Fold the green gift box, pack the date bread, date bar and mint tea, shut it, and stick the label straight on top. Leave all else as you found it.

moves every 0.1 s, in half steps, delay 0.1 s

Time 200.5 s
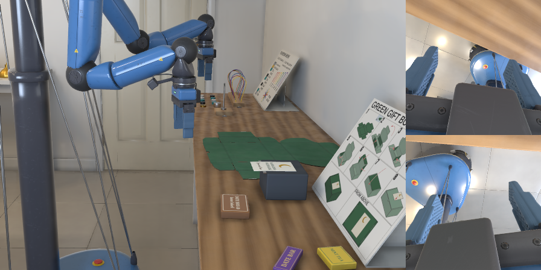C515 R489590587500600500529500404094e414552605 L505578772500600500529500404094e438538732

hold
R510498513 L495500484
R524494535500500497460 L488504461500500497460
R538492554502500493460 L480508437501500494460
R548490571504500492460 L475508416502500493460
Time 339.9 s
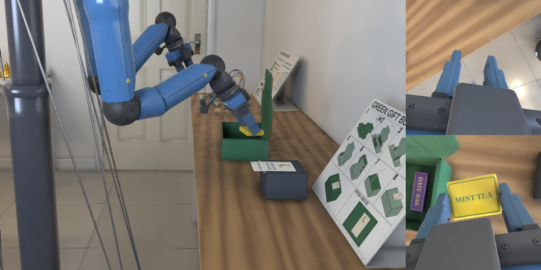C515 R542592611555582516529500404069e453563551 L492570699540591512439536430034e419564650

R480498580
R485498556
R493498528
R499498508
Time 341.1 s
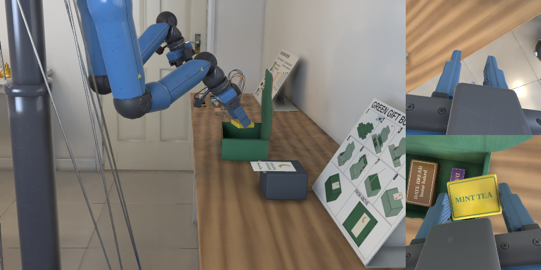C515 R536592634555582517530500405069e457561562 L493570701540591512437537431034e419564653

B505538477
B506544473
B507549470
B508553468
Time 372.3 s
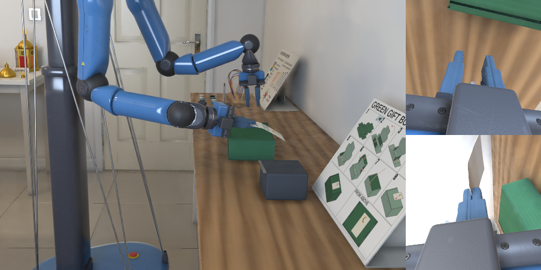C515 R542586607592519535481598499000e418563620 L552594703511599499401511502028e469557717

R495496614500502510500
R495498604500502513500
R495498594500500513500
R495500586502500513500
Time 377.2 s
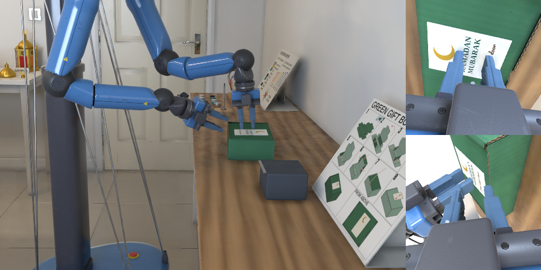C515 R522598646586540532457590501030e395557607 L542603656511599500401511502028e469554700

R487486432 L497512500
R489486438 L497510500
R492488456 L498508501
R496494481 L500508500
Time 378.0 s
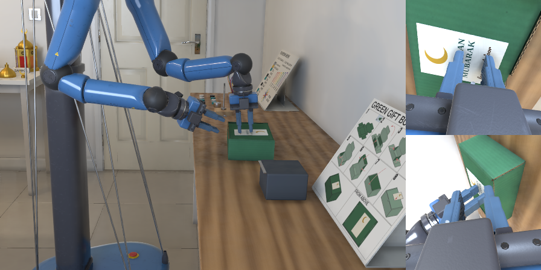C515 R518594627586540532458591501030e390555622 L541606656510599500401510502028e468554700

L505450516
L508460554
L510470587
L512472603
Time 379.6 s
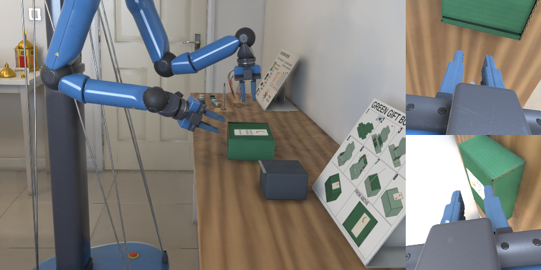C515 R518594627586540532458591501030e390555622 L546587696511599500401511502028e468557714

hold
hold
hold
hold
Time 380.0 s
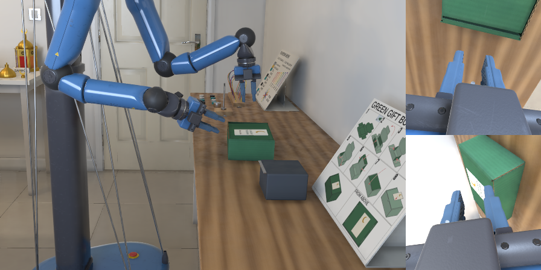C515 R518594626586540532458591501030e390555622 L547587696511599500401511502028e468557714

hold
hold
hold
hold
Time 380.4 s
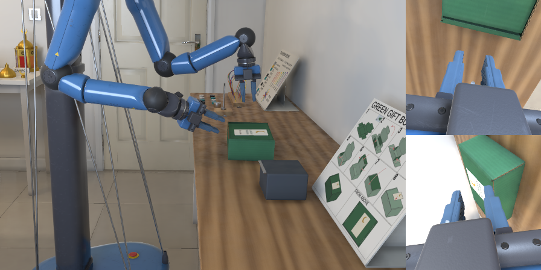C515 R518594626586540532458591501030e390555622 L547587696511599500401511502028e468557714

hold
hold
hold
hold
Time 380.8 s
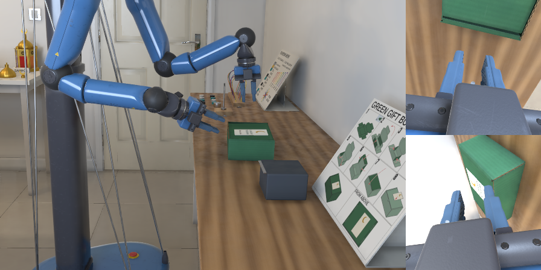C515 R518594626586540532458591501030e390555622 L547587696511599500401511502028e468557714

done
